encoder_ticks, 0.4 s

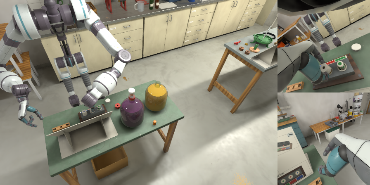R joints -9 47 -2 127 11 -51 96, 543 -345 164, 46 47 -75, 72 -70 0, 24, tips 21 27 153, 22 89 155, 8 54 93. L joints 66 24 -75 85 93 -101 -110, 540 26 104, -1 0 -100, 98 18 -1, 19, tips 21 -31 153, 23 -84 154, 9 -56 79. Torso joints 550. Base. Camera 1442 -16 1185, -60 31 -74, 45 89 1
1948,2581,2028,3490,2177,1472,3136,24,21,27,153,22,89,155,8,54,93,2800,2325,1199,3012,3108,902,792,19,21,-31,153,23,-84,154,9,-56,79,550,0,0,2048

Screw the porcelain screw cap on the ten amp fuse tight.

1948,2581,2029,3491,2176,1472,3136,24,21,27,153,22,89,155,8,54,93,2733,2405,1278,3094,3097,1099,1104,23,22,-28,153,23,-87,155,9,-56,85,549,0,0,2048
